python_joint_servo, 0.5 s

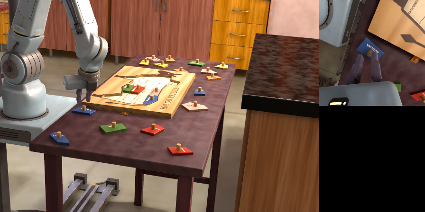R joints 13 13 -4 143 5 47 8, 306 -35 53, -19 25 -95, 79 61 0, 20. Torso joints 466. Base. Camera 849 -1406 575, -20 92 -35, 97 23 5
arm.servo_j([0.220, 0.224, -0.074, 2.495, 0.094, 0.828, 0.135])
arm.gripper.move(0.020)
torso.move(0.466)
base.move(0.000, 0.000, 0.000)

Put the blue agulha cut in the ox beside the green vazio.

arm.servo_j([0.232, 0.282, -0.067, 2.517, 0.152, 0.738, 0.114])
